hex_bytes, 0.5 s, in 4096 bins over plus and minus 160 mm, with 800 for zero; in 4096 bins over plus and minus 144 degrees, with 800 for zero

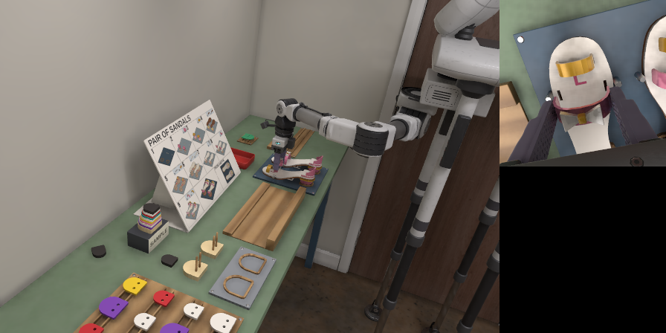R 188 704 1364, 0 100 0, 38 0 92, 56. Base. Camera 761, 5 47 88, 99 -11 0

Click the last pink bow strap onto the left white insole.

7FD803850805806800958800800800
